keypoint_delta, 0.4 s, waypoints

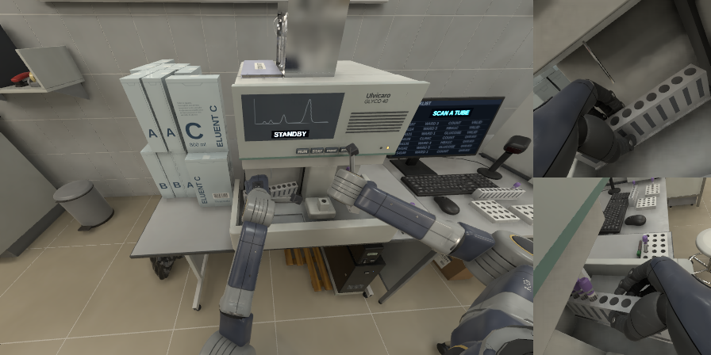R 290 424 466, -3 69 72, 100 9 -4, 21, tips 16 30 124, 21 66 125, 4 65 124, -13 63 121, -28 64 109. L -10 464 486, 5 88 47, 13 46 -88, 21, tips 16 -29 124, 20 -66 125, 5 -65 124, -13 -63 122, -28 -64 109. Camera 574, 0 63 78, 100 0 0

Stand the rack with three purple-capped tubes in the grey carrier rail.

R501496500514502500484499501t500523491i500485495m500495498r500497499l500500500 L500500500498492513502506487t500475491i500516495m500506498r500503499l500500500
